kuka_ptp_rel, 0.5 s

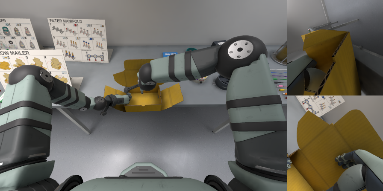R joints 117 3 57 99 54 25 -3, 553 14 963, 16 2 -99, 98 12 16, 81, tips 13 -10 103, 17 88 105, 3 88 106, -11 90 102. L joints 103 20 10 98 -44 16 -144, 553 106 841, 81 -9 -58, 15 99 5, 0, tips 13 -36 104, 18 -45 106, 3 -44 105, -10 -41 103. Torso joints 744. Base. Head 0 55. Camera 127 1 1466, 57 0 -82, 0 -100 0

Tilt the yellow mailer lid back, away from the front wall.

R: PTP_REL {A1 -0.53, A2 2.91, A3 -1.19, A4 -2.20, A5 -6.05, A6 -1.45, A7 -9.10}
R: SET_middle({middle_x -0.1, middle_y 1.0, middle_z -0.8})
L: PTP_REL {A1 0.09, A2 -0.03, A3 0.00, A4 0.15, A5 0.02, A6 0.10, A7 -0.05}
